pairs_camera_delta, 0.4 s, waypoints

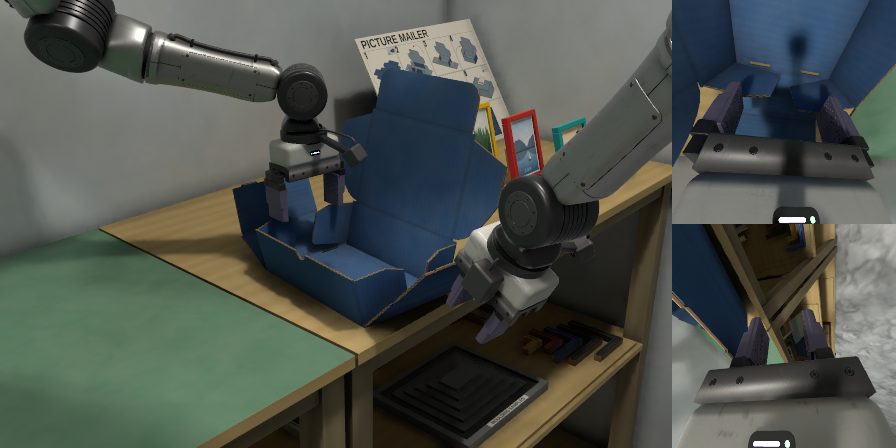R 163 102 873, -28 68 68, 55 69 -46, 44. L -45 -31 1161, 3 93 36, -79 24 -56, 92. Base. Camera 488, -2 -93 -37

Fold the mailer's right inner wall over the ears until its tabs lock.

R: position x=+17 y=-4 z=+22 rotation rx=+0.0 ry=+0.3 rz=+0.6 | L: position x=-1 y=+4 z=+1 rotation rx=-0.1 ry=-0.1 rz=+0.0 grip=-1 | base forward=+0 left=+0 turn_left=+0.0
